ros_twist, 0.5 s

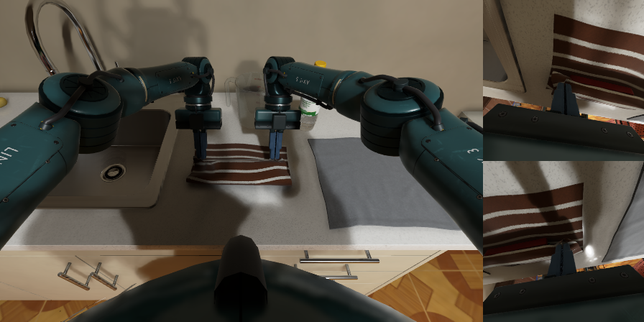R 536 -90 963, -43 1 -90, 0 -100 -1, 2. L 538 107 961, -44 1 -90, -1 -100 0, 2. Base. Head 0 48. Camera 108 0 1408, 67 0 -74, 0 -100 0

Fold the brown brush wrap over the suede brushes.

right_twist: {linear: {x: 0.000, y: 0.000, z: 0.000}, angular: {x: 0.00, y: 0.00, z: 0.00}}
right_gripper: {position: 0.022}
left_twist: {linear: {x: 0.000, y: 0.000, z: 0.001}, angular: {x: 0.00, y: 0.00, z: 0.01}}
left_gripper: {position: 0.022}
cmd_vel: {linear: {x: 0.000, y: 0.000}, angular: {z: 0.000}}
head: {pan: 0.00, tilt: 0.00}
